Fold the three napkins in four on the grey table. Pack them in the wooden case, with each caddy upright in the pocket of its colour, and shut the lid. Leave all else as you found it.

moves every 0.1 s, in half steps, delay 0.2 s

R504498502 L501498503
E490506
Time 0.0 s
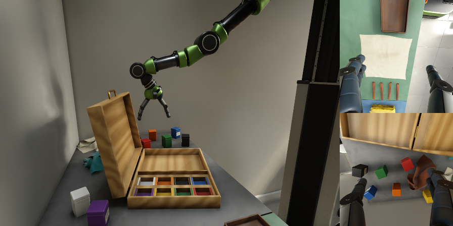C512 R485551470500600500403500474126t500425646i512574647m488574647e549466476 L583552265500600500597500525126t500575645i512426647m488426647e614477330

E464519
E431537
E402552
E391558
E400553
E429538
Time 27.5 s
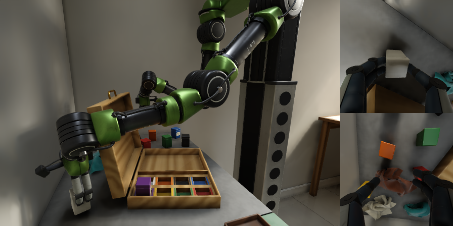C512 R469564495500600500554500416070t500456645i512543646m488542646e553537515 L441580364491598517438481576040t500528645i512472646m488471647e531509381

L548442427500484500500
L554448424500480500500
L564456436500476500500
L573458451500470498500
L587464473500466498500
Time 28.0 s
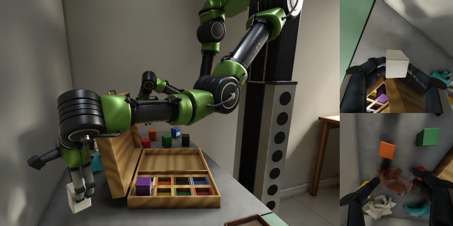C512 R469564495500600500554500416070t500456645i512543646m488542646e553537515 L448568350489598516432481571040t500528645i512472646m488471647e538513377

L596468490500462500500
L604474505500462500500
L606478512500462500500
L605484521500462500500
L602488527500462500500
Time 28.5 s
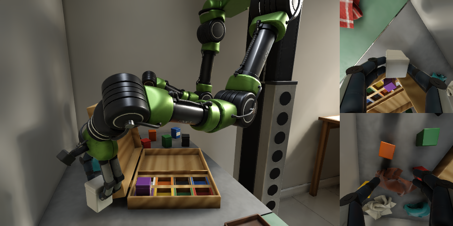C512 R469564495500600500554500416070t500456645i512543646m488542646e553537515 L463562345486598514419481555040t500528645i512472646m488471647e552524381

L595494545500464500500
L585496561500464498500
L572498577502466498500
L558498590502468498500
L543498598500470500500
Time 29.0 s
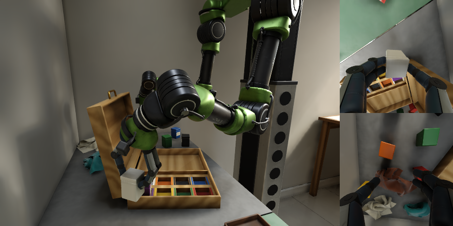C512 R469564495500600500554500416070t500456645i512543646m488542646e552537515 L484560352483598509407481531040t500528645i512472646m488471647e570534394

L530498602500470500500
L512498606500474500500
L493500605500476500500
L481502605500482502500
L475506604500486502500
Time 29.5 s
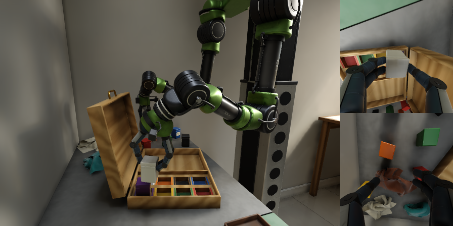C512 R469564495500600500554500416070t500456645i512543646m488542646e552537515 L490560371482598506402481511040t500528645i512472646m488471647e585538409

L474514600500488502500
L475526591500488500500
L481550568502490500500
L487572543
L493578519
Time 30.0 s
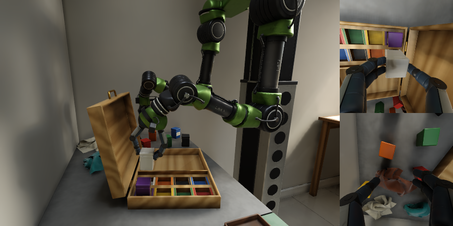C512 R469564495500600500554500416070t500456645i512543646m488542646e552537514 L486563390481598503402481501040t500528645i512472646m488471647e591538413

L497568507
L500544502
hold
hold
hold
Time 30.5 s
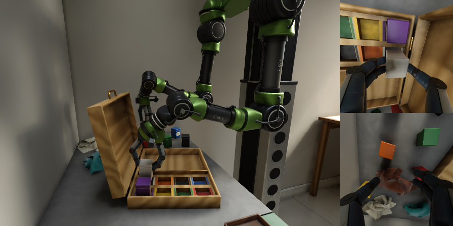C512 R469564495500600500554500416070t500456645i512543646m488542646e552537514 L484576393482598504402482499040t500528645i512472646m488471647e594538413

hold
hold
hold
hold
L500500500
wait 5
L502502500498500500500
L502506500
L502512502
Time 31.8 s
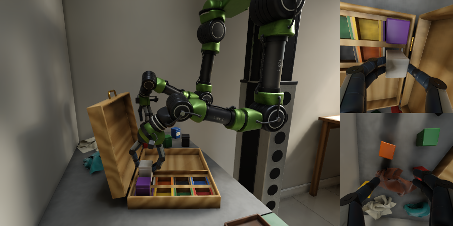C512 R469564495500600500554500416070t500456645i512543646m488542646e552537515 L484576393481598504402481499040t500528645i512472646m488471647e594538413

L502514502
L502514502
L502514500
L502514500
L502514500
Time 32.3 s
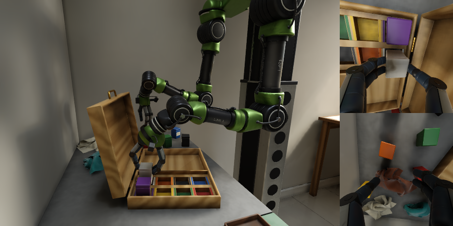C512 R469564495500600500554500416070t500456645i512543646m488542646e552537514 L484579393481598503402481500040t500528645i512472646m488471647e595538414

L502514502
L502512502498498502500
L502512502
L502510502
L502506500500500500500
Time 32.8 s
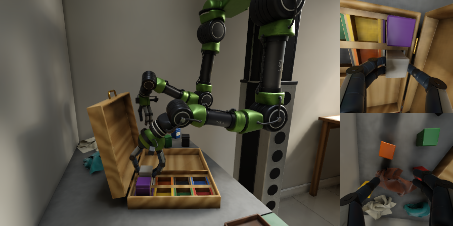C512 R469564495500600500554500416070t500456645i512543646m488542646e552537514 L484582393481598503402481499040t500528645i512472646m488471647e595538414

hold
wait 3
L502500502t500492498i500507498m500508498
Lt500497499i500503499m500503499
Lt500501500i500499500m500499500
Lt500502500i500498500m500498500
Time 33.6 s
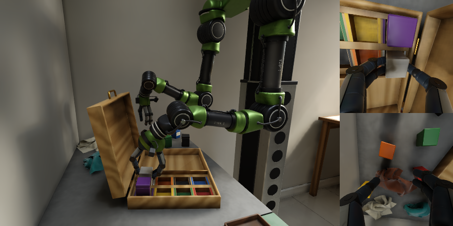C512 R469564495500600500554500416070t500456645i512543646m488542646e552537515 L484583393481598503402481499040t500528645i512472646m488471647e595538414

Lt500503500i500496500m500496500
Lt500503500i500495500m500495500
Lt500503500i500497500m500497500
Li500498500m500498500
Lt500502500
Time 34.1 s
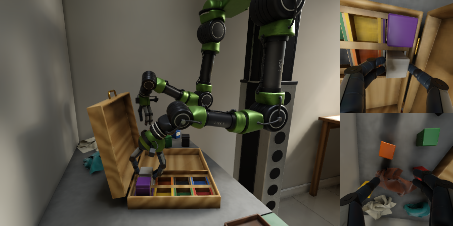C512 R469564495500600500554500416070t500456645i512543646m488542646e552537514 L484583393481598503402481499047t500532645i512468646m488468646e595538414

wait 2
R492498501502502502500t500501500i500499500 L504480499t500502500i500498500m500498500
R482498503505504503500m500499500 L508458499t500505500i500495500m500495500
R466498506509508507500t500505500i500497500m500497500 L515428493m500496500
R455498508514510508500t500503500i500497500 L524406486500502500500m500496500
R445498511514510508500t500506500i500496500m500496500 L537400469498508498500t500503500i500497500
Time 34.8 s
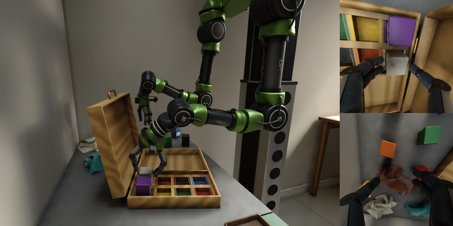C512 R468564495499600501553501415069t500456645i512542646m488542646e552537514 L485580393481598503402481499056t500537645i512464646m488464646e596538414

R443500514514508508500t500501500i500498500m500498500 L553406452497512496500t500503500i500497500m500497500
R448502517511508506500t500504500i500497500m500497500 L564422436497516496500
R452502518509506507500t500501500i500499500m500499500 L570434423497516494500t500502500i500497500m500497500
R456502518507506505500t500500501i500499500 L573444417497516494500
R461502519507506505500t500501500 L574452410497514494500t500502500i500498500m500497500
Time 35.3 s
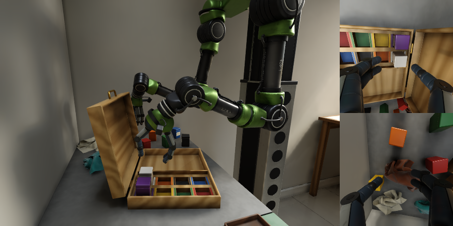C512 R458564497496600509548510413061t500461645i512539647m488539646e544536511 L491564387482598503402482504064t500541645i512460646m488460646e596538415

R460504517507506505500t500499500i500499500m500499500 L573460406497514496500m500498500
R460506517507506505500t500501500 L573464404497514496500
R458506517507504505500i500498500 L573468402497514494500
R456508518509504505500i500499500 L572472400497512494500
R456514518509504505500t500504500i500497500m500497500 L572474399497510494500
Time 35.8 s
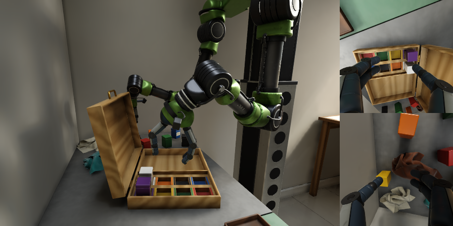C512 R449565501493599514543516411058t500462646i512538647m488537646e539534509 L506554368485599503402484515069t500543645i512458646m488457646e593538414

R454518518509504505500t500501500i500499500m500499500 L572478399499508494500
R456522518509504505500i500499500m500499500 L570480399499508494500
R456526516507504505500i500499500m500499500 L570482397499508494500
R458530515507504505500 L569484395497508494500
R458530515507506505500 L568486397497506494500
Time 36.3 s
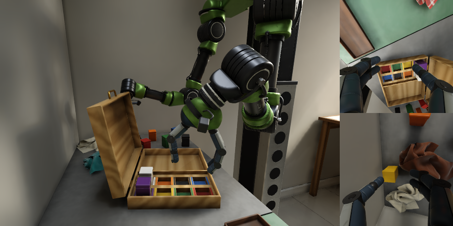C512 R440568505491598520541522411055t500464646i512536647m488536647e532532508 L520550348488599503403487522069t500543645i512458646m488457646e587538406

R464528514507504505500 L558490411
R473522511 L545494429499504496500
R483514509 L529496455
hold
hold
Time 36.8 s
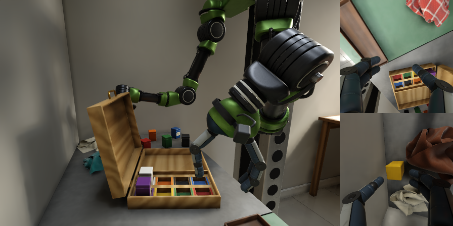C512 R433574507490596525538527411054t500464646i512535647m488535647e527530507 L531548330491600503404490525069t500543645i512458646m488457646e583536394

hold
L502498502
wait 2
R500504502
R501508504502502500500
R499512504
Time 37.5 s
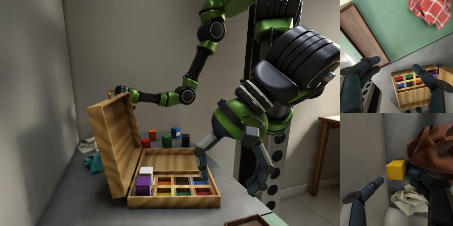C512 R432574508489596525538527411054t500464646i512535647m488535647e526529507 L532548328491600503404491526069t500543645i512458646m488457646e583535392

R499512504
R499514504500500500500
R499514506
R499514506
R499514506
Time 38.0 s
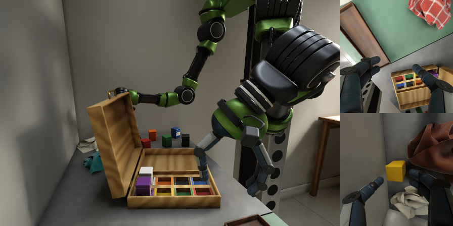C512 R431577508490596526537528411054t500464646i512535647m488535647e525529506 L532548328491600503404491526069t500543645i512458646m488457646e583535392

R499514506
R499514506
R499514506
R499514506
R499514506
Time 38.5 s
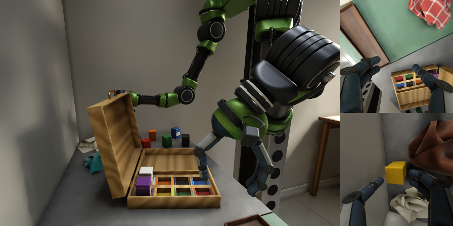C512 R431580509490596526537528411054t500464646i512535647m488535647e525529507 L532548328491600503404491526069t500543645i512458646m488457646e583535392

R499514506
R501514506
R499516506
R499516508
R499516508
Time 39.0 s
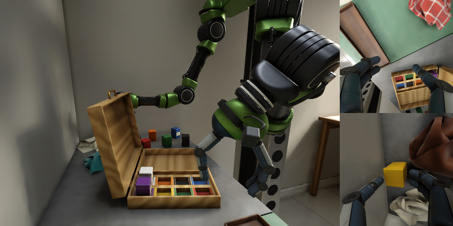C512 R430582509489596526537528412054t500464646i512535647m488535647e525529507 L532548328491600503404491526069t500543645i512458646m488457646e583535392

R501498504
hold
hold
R503494504
Rt500498499
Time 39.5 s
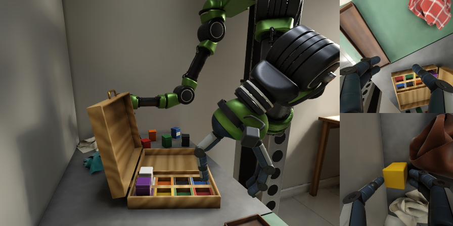C512 R430584510489596527537529412054t500465646i512535647m488535647e525529507 L532548328491600503404491526069t500543645i512458646m488457646e583535392

hold
Rt500497499
R501498506502500502500
Rt500496500i500501500m500501500
R503500506507500505500t500496500
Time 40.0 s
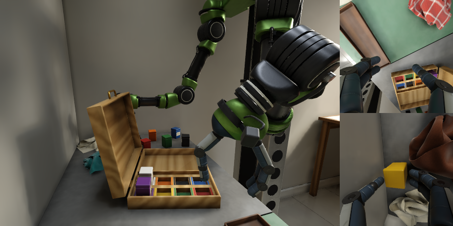C512 R430583509489596526537528412054t500465645i512535647m488535647e525529507 L532548328491600503404491526069t500543645i512458646m488457646e583535392

R503502506509500505500t500495500i500502500m500502500
R503506504511500506500t500495500
R503510504511500506500t500496500
R502512502
R502514502t500499500
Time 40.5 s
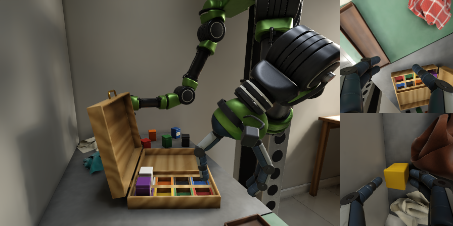C512 R431584510487594532536534413060t500460645i512537647m488537647e526529506 L532548328491600503404491526069t500543645i512458646m488457646e583535392

R502514502t500500501
R500512502t500501501
hold
Rt500502500
hold
